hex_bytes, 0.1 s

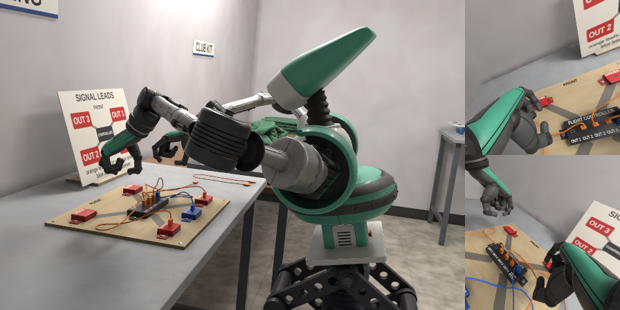R -163 306 1376, -14 94 -31, -97 -19 -13, 18, tips 17 28 107, 16 78 111, 7 44 75, -10 40 66, -21 39 59. L -253 296 1164, 12 97 19, 99 -11 -7, 12, tips 18 -28 106, 18 -66 107, 6 -44 74, -10 -40 66, -21 -39 59. Base. Camera 419, 1 19 98, 100 -8 0

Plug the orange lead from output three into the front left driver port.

6FF79D7D28107B2877D918008008008067D380180080080080080080080080080086284D7FB78E84D74CDF3800800800800800800800800800800800800800800800800800800
